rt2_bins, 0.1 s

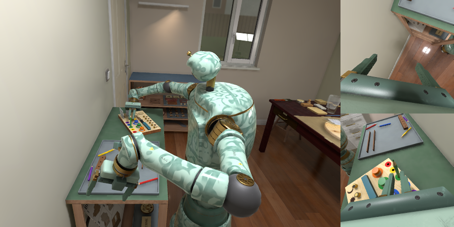R 475 -462 84, 8 80 -59, 100 -9 2, 16. L 486 372 220, 42 -9 -90, -90 -16 -41, 105. Base. Camera 367 873 735, -11 -90 -41, -99 10 6

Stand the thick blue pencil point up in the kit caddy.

0 128 124 142 120 121 136 210 128 128 128 128 128 128 11 128 128 128
